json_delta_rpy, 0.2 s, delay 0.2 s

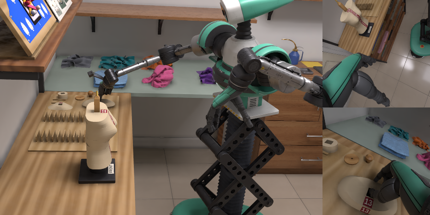R 541 -524 40, 24 -15 -96, -26 -96 8, 10, tips 15 29 124, 15 63 125, 7 44 64, -10 41 57, -21 40 52. L 338 494 362, -23 27 -93, -60 72 36, 96, tips 15 12 123, 21 -106 124, 4 -106 125, -13 -107 122, -28 -104 102. Base. Camera 950 1456 910, -33 -85 -41, -94 34 6

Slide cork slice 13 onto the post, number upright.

{"right": {"position": {"x": 18.2, "y": 28.9, "z": 21.0}, "rotation": {"roll": 0.0, "pitch": 0.0, "yaw": -0.5}, "grip": 0.00, "middle": {"middle_x": -0.9, "middle_y": 1.0, "middle_z": -0.6}, "ring": {"ring_x": 0.4, "ring_y": 1.7, "ring_z": -0.4}, "little": {"little_x": -0.3, "little_y": 0.8, "little_z": -1.0}}}
